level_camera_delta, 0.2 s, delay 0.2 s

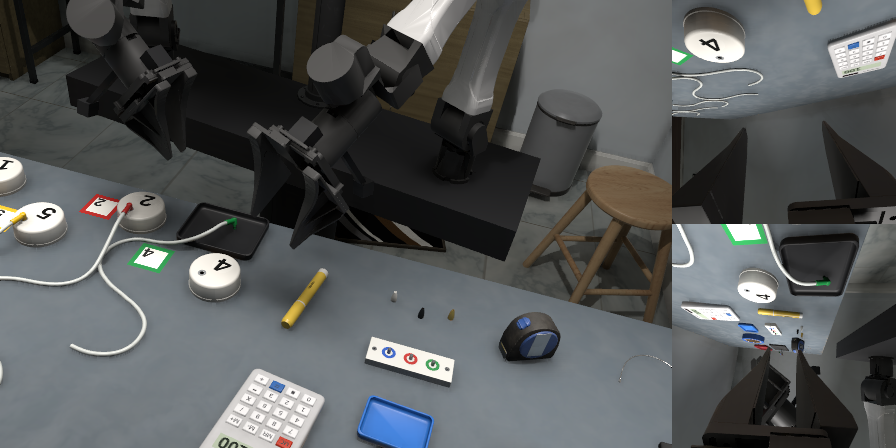R -176 513 766, 66 63 -40, 48 5 87, 27. L -14 519 624, -59 57 -58, 70 0 -72, 75. Camera 669, 7 63 77, 99 -12 0

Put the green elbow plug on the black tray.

R495498503501501499500 L500500500500500500500
